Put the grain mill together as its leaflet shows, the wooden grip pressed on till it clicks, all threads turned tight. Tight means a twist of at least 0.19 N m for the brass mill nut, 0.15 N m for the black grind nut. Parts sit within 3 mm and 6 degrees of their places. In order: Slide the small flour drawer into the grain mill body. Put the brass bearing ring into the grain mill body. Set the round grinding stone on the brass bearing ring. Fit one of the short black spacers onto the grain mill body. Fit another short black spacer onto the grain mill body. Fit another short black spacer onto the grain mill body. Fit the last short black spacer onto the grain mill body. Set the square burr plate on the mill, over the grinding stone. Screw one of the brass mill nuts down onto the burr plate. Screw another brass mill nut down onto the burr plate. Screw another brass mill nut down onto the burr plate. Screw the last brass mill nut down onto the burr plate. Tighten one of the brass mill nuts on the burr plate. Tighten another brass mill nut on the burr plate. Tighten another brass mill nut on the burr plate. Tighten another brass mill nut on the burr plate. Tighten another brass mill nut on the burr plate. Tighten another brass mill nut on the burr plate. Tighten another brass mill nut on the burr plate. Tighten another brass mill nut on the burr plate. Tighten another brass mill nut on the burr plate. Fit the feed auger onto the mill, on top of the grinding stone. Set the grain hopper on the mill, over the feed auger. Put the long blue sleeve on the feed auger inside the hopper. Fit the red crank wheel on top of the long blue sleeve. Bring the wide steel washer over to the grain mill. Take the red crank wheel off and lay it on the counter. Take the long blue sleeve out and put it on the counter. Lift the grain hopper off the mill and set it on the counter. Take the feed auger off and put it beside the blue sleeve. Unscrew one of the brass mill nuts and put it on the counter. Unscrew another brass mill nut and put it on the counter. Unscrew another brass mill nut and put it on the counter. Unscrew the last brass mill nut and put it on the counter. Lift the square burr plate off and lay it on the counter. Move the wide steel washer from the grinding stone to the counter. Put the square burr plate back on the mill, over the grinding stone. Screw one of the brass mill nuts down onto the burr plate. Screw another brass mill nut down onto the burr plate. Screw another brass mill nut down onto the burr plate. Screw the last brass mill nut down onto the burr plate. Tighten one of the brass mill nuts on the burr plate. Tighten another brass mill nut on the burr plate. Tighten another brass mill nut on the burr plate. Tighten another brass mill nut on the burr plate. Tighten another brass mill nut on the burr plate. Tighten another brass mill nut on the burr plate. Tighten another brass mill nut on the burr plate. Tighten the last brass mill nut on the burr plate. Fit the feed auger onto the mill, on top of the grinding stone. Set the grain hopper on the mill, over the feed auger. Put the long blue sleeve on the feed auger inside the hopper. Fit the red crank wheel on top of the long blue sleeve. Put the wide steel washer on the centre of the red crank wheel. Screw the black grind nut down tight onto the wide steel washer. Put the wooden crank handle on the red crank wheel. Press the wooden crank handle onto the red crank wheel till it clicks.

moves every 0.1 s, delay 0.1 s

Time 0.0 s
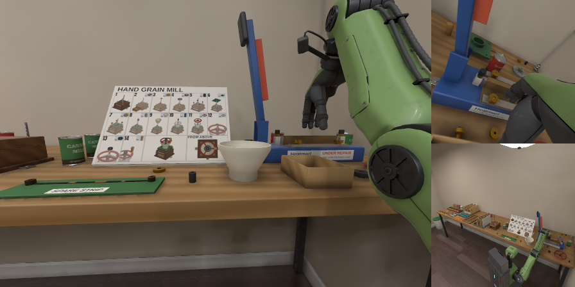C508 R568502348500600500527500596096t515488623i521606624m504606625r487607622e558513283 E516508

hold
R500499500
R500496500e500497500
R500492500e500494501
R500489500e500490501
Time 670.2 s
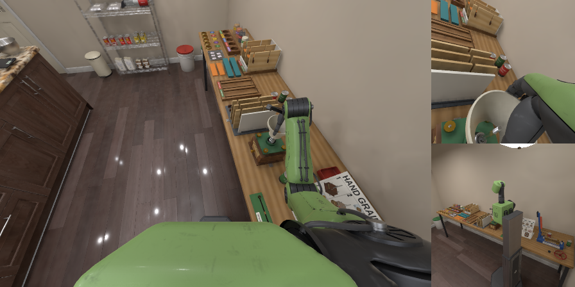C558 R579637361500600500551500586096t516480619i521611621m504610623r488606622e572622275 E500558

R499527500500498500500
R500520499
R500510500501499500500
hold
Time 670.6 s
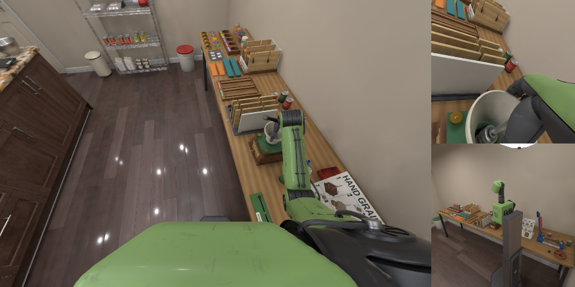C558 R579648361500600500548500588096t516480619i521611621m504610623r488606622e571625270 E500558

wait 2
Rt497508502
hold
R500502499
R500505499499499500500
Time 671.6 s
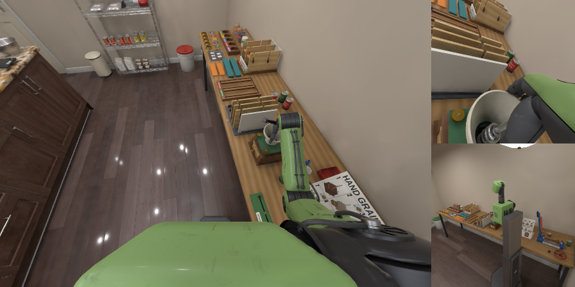C558 R579651362500600500547500588096t516480619i521611621m504610623r488606622e571625270 E500558

hold
hold
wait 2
R500501499
R500501500
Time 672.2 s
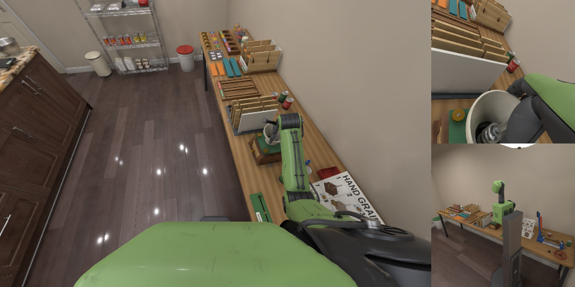C558 R579651362500600501547499588096t516480619i521611621m504610623r488606622e571626269 E500558

R500500501
hold
R499499501
R500498501
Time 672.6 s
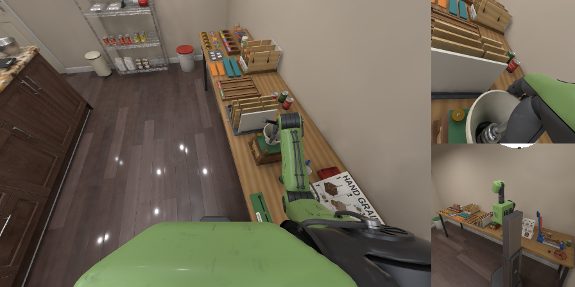C558 R579651362500600500547500588096t516480619i521611621m504610623r488606622e571625269 E500558

hold
R501499500
R501500499
R500501499
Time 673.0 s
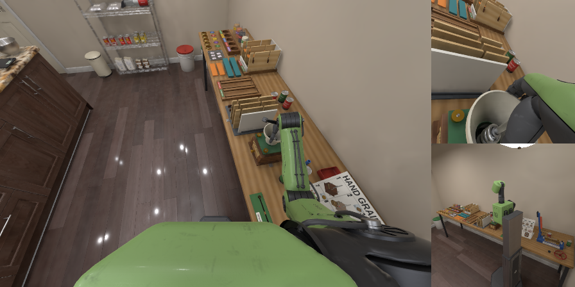C558 R579651362500600500547500588096t516480619i521611621m504610623r488606622e571625270 E500558

R500501500
R500501500
R500501500
R500502499
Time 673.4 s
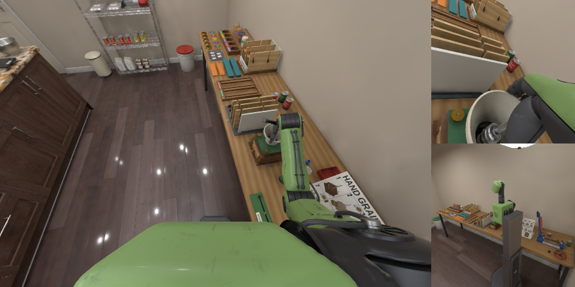C558 R579651362500600500547500588096t516480619i521611621m504610623r488606622e571625269 E500558

hold
R499501500499500500500
R499502501498500501500
hold
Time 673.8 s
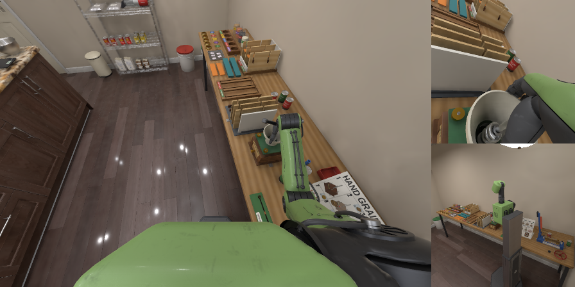C558 R579652362500600499547501588096t516480619i521611621m504610623r488606622e571625269 E500558

hold
R499499499
hold
hold
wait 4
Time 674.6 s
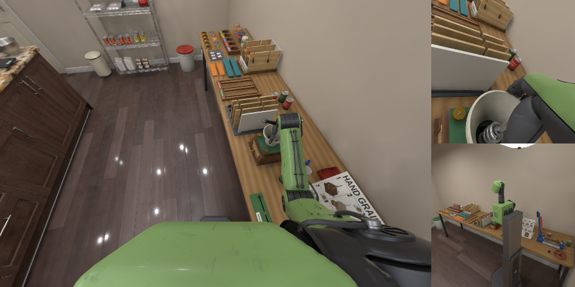C558 R579653362500600498547502588096t515480619i521611621m504610623r488606622e570625270 E500558

hold
hold
hold
hold
Rt499507502r500496501
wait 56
R499503499501500500500
R499507499
hold
R499502500500500500500
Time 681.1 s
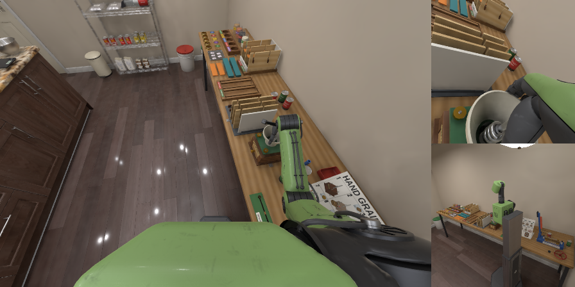C558 R579654362500600499547501588096t516480619i521611621m504610623r488606622e571626269 E500558

hold
R499501500
R499501500500500500500t498506501i500493502m500495501r501497501
Rt499502501i500498501m500498501r500499500
R499499500t500499500i500501500m500501500r500501500
R499498500t501498499i500502499m500502499r500502499
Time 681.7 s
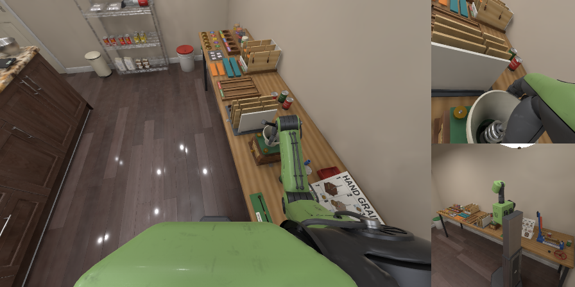C558 R579655362500600500546500589096t515479619i521613621m504610623r487607622e570626269 E500558

R500495500500501500500t500497498i500502498m500503497r500503498
R500485500500502500500t503496497i500504497m500504497r500504497
R500474500500502500500t499491494i500511492m500512491r500513491
R500463500500503500500t496493495i500509493r501511493
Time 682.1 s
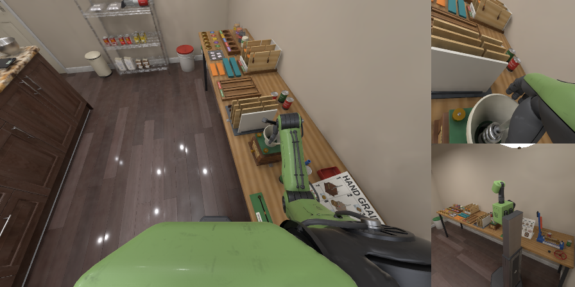C558 R579650362499600500548501588096t517475616i521616618m504615620r487611619e571625269 E500558

R501457500499503500500t498496496r500510493
R500457501499503500500t500499499r500506496
R500463500500503500500
R500478500
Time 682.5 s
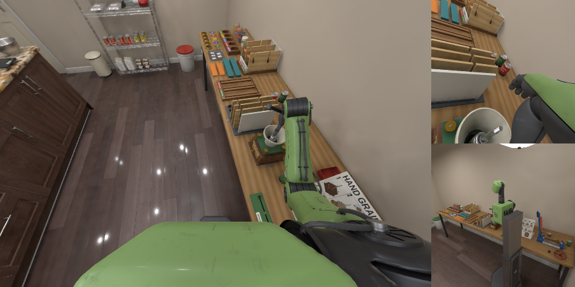C558 R579633362499600499552501585096t514469612i521624612m504624613r487624610e572622276 E500558

R500492500
R500499500
hold
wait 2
Ri499499501m500499501
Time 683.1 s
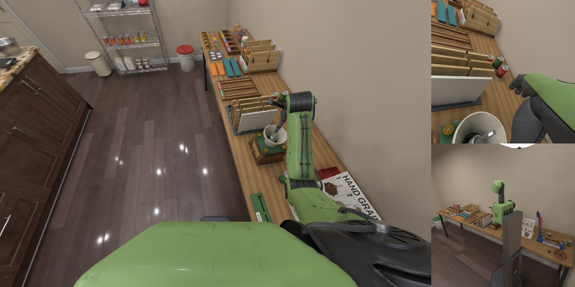C558 R579630362499600500553501585096t515469612i521624612m504624613r487625610e573620279 E500558

Rt500504503i498495505m500488503r500491504
Rt500510507i496489509m500444496r500459506
Rt500515510i496484510m502429476r501424482
Rt502514508i496486507m503440460r502430459
Rt503509504m503474469r500460457
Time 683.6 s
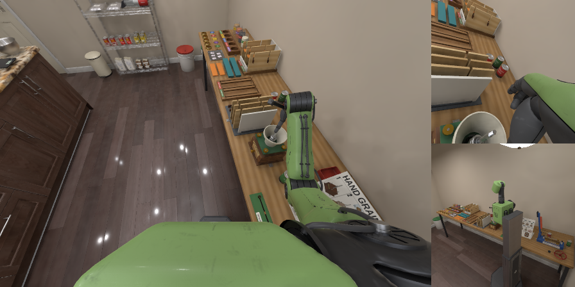C558 R579630362499600500553501585096t515478619i517614620m503571609r490579614e573620279 E500558

Rt500505502r500490474
Rm500498493r501498492
Rr501500494
R506505499499503500500t499512501i500492502
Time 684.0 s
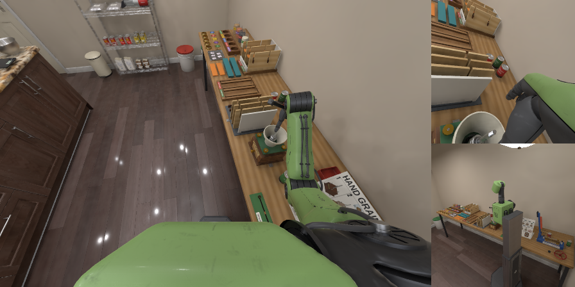C558 R579630362499600500553501585073t515488623i515606623m506545578r489541571e573620279 E500558

R516515498498508501500t500511501i500488502
R527524497498513502500t500512500i500488501
R534528495498516502500t500512500i500488500
R538529492498518502500t500513500i500489500
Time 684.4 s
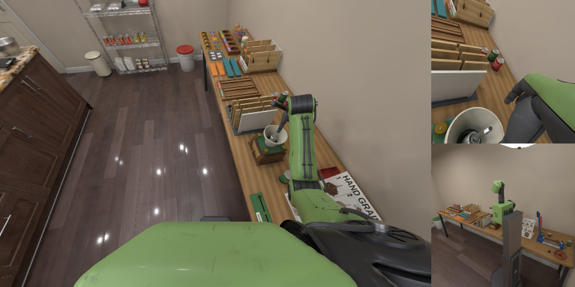C558 R585635361498600498561503579054t515500624i515594626m506544574r490540567e576620277 E500558

R539529490498518501500t500514500i500488500
R539527488499518500500t500512500i500488500
R541526486499518500500t500510500i500488500
R542525484500518499500t500504500i500494500r500500499
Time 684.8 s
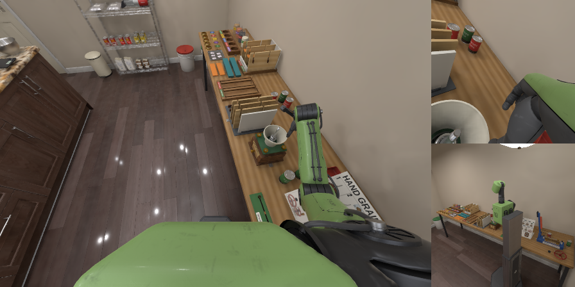C558 R601647357495600496579507560031t515515624i515580625m506544574r490540566e583619273 E500558

R543524482500518499500t501520495i502480495m500500497r500500497
R543522480500518498500t500502500i500498500m500500501r500499500
R544520479501517498500t501510498i501488497m500500499r500500499
R543520477501516497500t500492502i499508502m500500502r500500501
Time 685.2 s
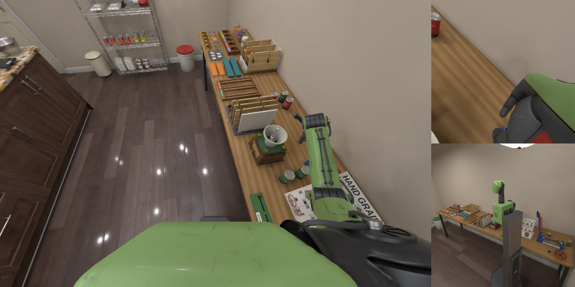C558 R618658351495600497593506537009t515530622i516564623m506543573r490540565e590616269 E500558

R542521476501515497500
R536526479501509497500m500500501r500500501
R524533486501499498500
R511535491501492499500
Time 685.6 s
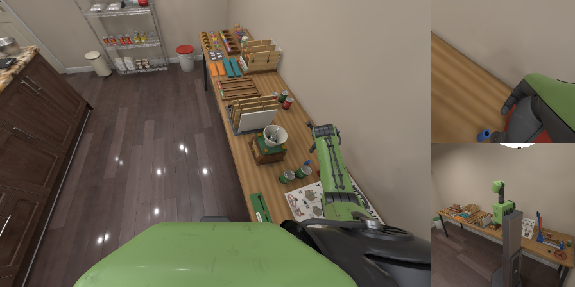C558 R637669341499600499598502519020t515523624i515571625m506543574r490540566e595615264 E500558

R503531496501490499500
R500520499501492499500
hold
R500501499500499500500
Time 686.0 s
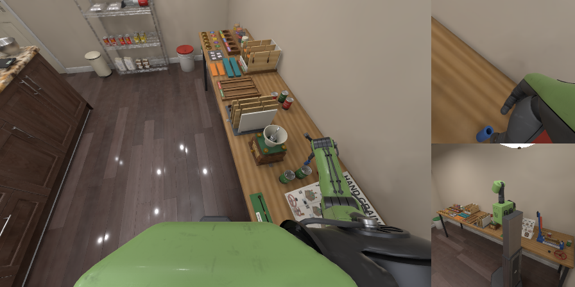C558 R639680340499600500596501530020t515522624i515571625m506543574r490540566e594616262 E500558

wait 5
R500499500
hold
hold
hold
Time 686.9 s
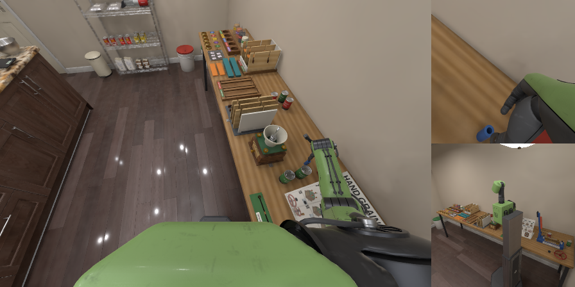C558 R639680340500600500595500530020t515522624i515571625m506543574r490540566e594616262 E500558

R499509500500496500500
R499518499500493500500
R498523499500492500500
R499522500500492500500
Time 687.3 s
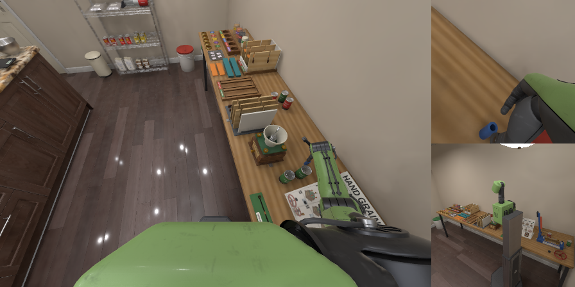C558 R639685339500600500593500536020t515522624i515571625m506543574r490540566e594617262 E500558

R499519500500493500500
R499514500500494500500
R499507500
R500502500
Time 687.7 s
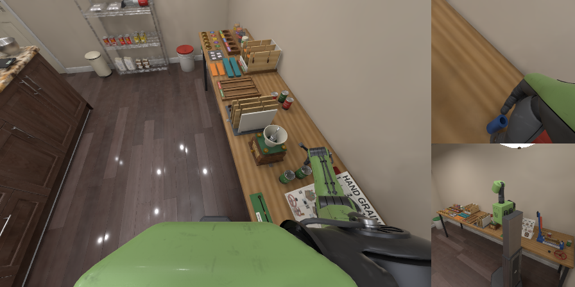C558 R638692339500600499589500545020t515522624i515571625m506543574r490540566e592618263 E500558

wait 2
Rt500504500i500496500
Rt500505500
Rt500505500i500495500
Rt500504500i500495500
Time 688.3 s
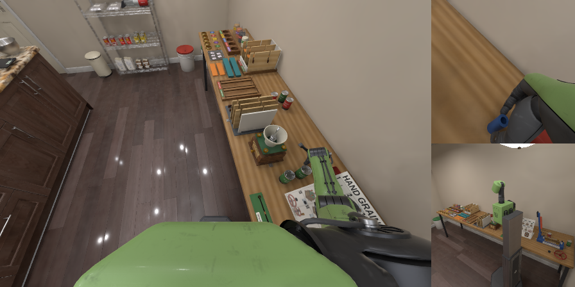C558 R638693340500600500589500545016t515525624i515569625m506543574r490540566e591618263 E500558

Rt500504500i500495500
Ri500495500
Rt499504500i500495500
Ri500495500
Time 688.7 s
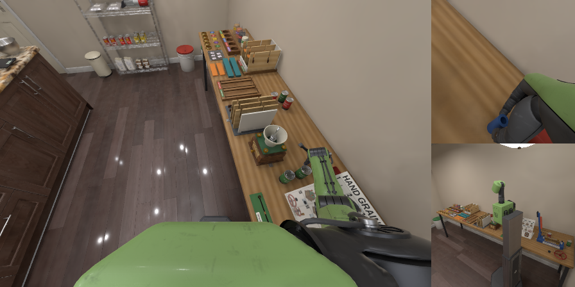C558 R638693340500600500589500545009t515530624i516563626m506543574r490540566e591618263 E500558

Rt499500500i500499500
Rt501504499i501495498m500500499r500500499
Rt502509497i502491497m500500497r500500497
Rt502512496i502489496
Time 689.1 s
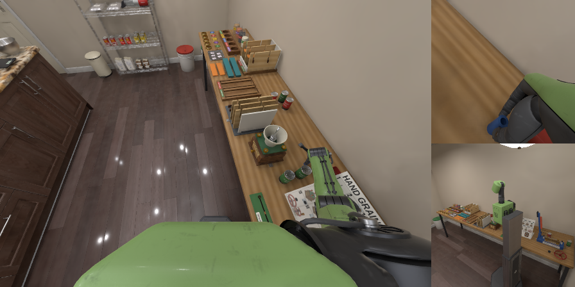C558 R639693340500600500589500545007t515530625i516561626m506543574r490540566e591618263 E500558

Rt501511497m500500497r500500497
Rt501511497m500500497r500500497
Rm500500497
Rm500500497r500500497
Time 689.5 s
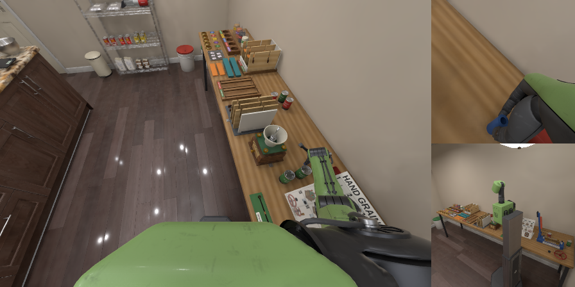C558 R639693340500600499589500545005t515531624i516560625m506544570r490540561e591618263 E500558

hold
R500498500m500500497r500501497
R500486500500505500500
R500472500500510500500m500500497r500501498
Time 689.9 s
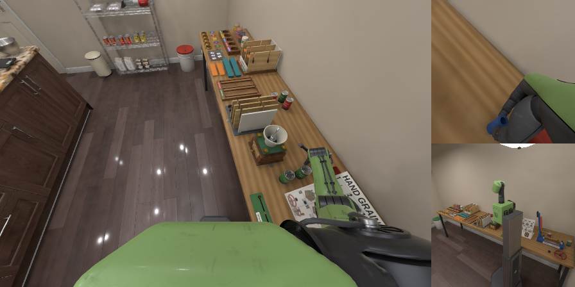C558 R638692340500600499589500545005t515531624i516560625m506544567r490541559e591618263 E500558

R500460500500514500500
R498455502500516500500m500501498r500501499
R490453507499513501500
R481454513499507501500
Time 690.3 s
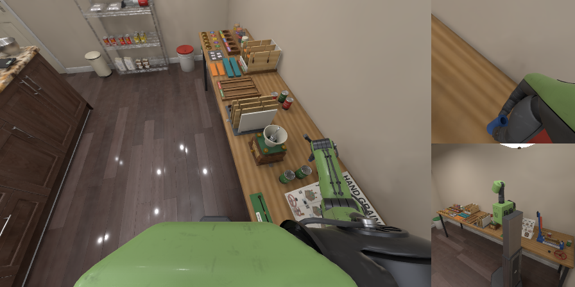C558 R638678340500600500596500528006t515531624i516560625m507544564r490542557e595616262 E500558

R469461519499498502500
R461469523498490503500
R458472524498485503500
R458472523499483502500
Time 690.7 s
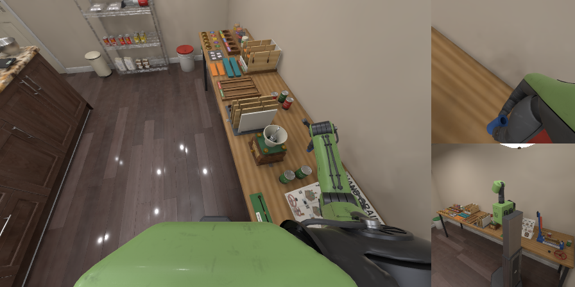C558 R624660348497600498595504531006t515531624i516560625m507545564r490542556e592616268 E500558

R458470521500483501500
R457468519501483501500
R457466516501483501500
R458465514500483500500
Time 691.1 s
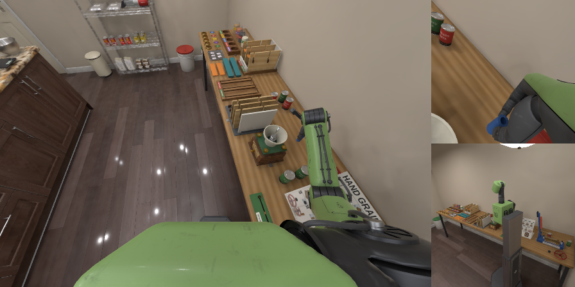C558 R609648355496600497586505551006t515531624i516560625m507545564r490542556e587617271 E500558

R458464511501483500500
R459463509501483499500
R461463506502483498500
R465466503502484498500
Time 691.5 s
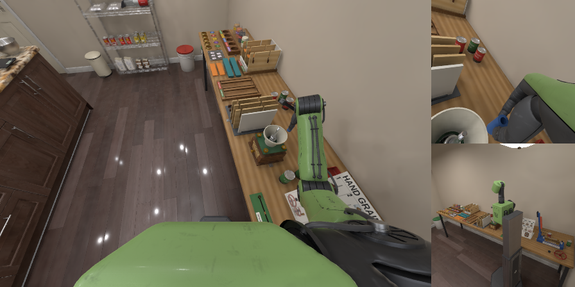C558 R592633359497600498571504570006t515531624i516560625m507545564r490542556e580618277 E500558

R474484501501488499500
R485501501501492499500
R493507500
R498504500
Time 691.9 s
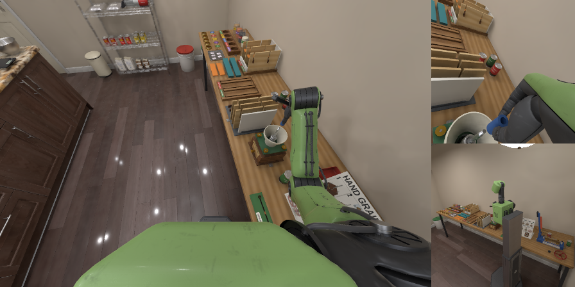C558 R582625360500600500557500582006t515531624i516560625m507545564r490542556e575619279 E500558

hold
R499501500500500500500
R499501500
R499505500500499500500
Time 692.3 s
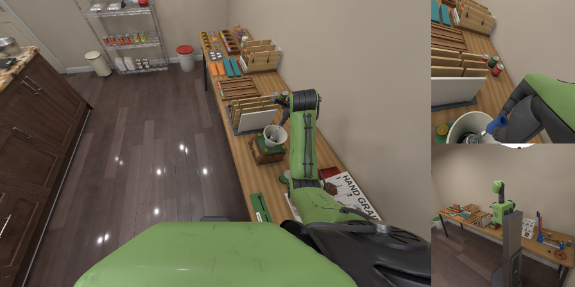C558 R581626360500600500556500583006t515531624i516560625m507545564r490542556e575619279 E500558

R500509501t502511497i501490497m500500499r500501499
R500511500
R500510500500499500500
R499510500
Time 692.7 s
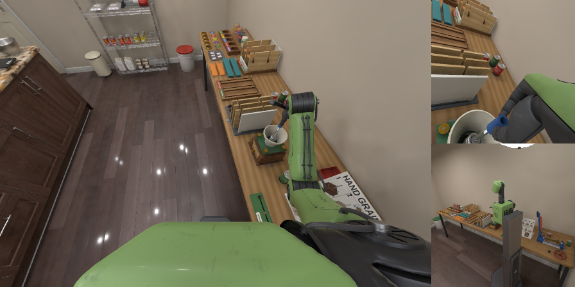C558 R581629360500600500555500583006t516531624i516560625m507545563r490543556e574620277 E500558

R499510500
hold
R500502500
hold
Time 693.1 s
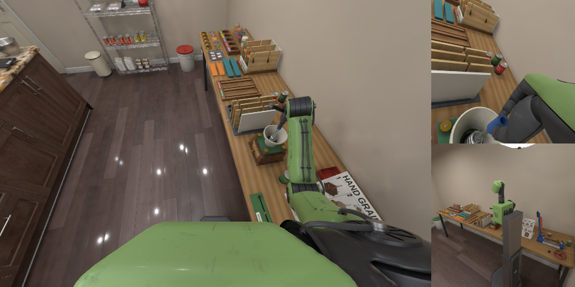C558 R581633360500600500554500584006t516532624i516560625m507545563r490543555e574621276 E500558

hold
hold
R500506499502504502500
R500513499503507505500
